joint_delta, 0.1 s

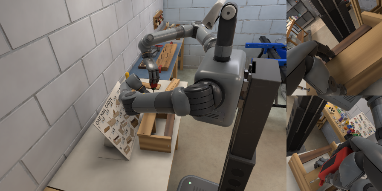R joints 73 78 -63 116 137 -82 -82, 427 -151 303, -1 5 -100, -68 73 4, 35, tips 17 20 124, 26 71 125, 6 72 125, -14 64 121. L joints 72 16 -83 58 -67 94 61, 420 -62 128, -3 7 -100, 99 14 -2, 69, tips 17 -5 124, 28 -91 125, 6 -90 125, -16 -88 121. Torso joints 779. Base. Camera -7 775 892, 41 -72 -57, -89 -44 -8

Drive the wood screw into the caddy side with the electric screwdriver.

R498498497499495502502485t509552474i497468488m500481494r500499500 L501498500495501502498485t504463494i502523499m502511499r494504501 B500500500
